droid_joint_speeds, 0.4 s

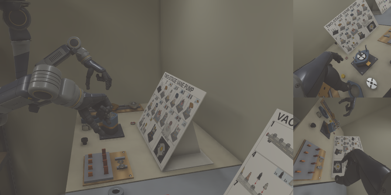R joints 30 -2 9 112 53 -93 -103, 404 -264 1026, 50 -5 -86, 37 91 16, 31, tips 15 15 124, 15 78 126, 6 43 74, -10 40 66, -21 39 59. L joints 20 2 -3 121 25 -93 -21, 399 206 1045, -5 -14 -99, -97 26 1, 81, tips 15 1 124, 24 -95 126, 7 -95 126, -10 -40 66, -22 -39 60. Torso joints 751. Base. Camera 383 -959 1308, 21 94 -27, 97 -22 -2

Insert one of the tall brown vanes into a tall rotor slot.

[0.07, 0.05, 0.11, -0.68, 0.10, -0.20, -1.40, 0.93, 0.001, 0.029, 0.001, 0.002, -0.021, 0.002, 0.000, 0.000, 0.000, 0.000, 0.000, 0.000, 0.000, 0.000, 0.000, 0.38, -0.14, 0.40, 0.18, 0.05, -0.05, -0.40, 0.16, 0.000, 0.000, 0.000, 0.000, 0.000, 0.000, 0.000, 0.000, 0.000, 0.000, 0.000, 0.000, 0.000, 0.000, 0.000, 0.000, 0.000, 0.000, 0.000]
